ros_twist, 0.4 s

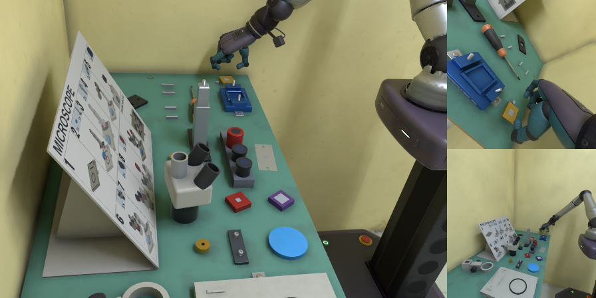R 463 -385 51, 4 -26 -96, 99 16 0, 32, tips 16 15 108, 16 79 109, 6 43 74, -10 40 66, -21 39 60. Base. Camera 727 803 637, -19 -79 -59, -98 16 10

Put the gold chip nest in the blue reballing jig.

twist: {linear: {x: -0.001, y: -0.011, z: -0.042}, angular: {x: 0.00, y: 0.00, z: 0.00}}
gripper: {position: 0.032}
thumb: {thumb_x: 0.000, thumb_y: 0.000, thumb_z: 0.000}
index: {index_x: 0.000, index_y: 0.000, index_z: 0.000}
middle: {middle_x: 0.000, middle_y: 0.000, middle_z: 0.000}
ring: {ring_x: 0.000, ring_y: 0.000, ring_z: 0.000}
little: {little_x: 0.000, little_y: 0.000, little_z: 0.000}
cmd_vel: {linear: {x: 0.000, y: 0.000}, angular: {z: 0.000}}
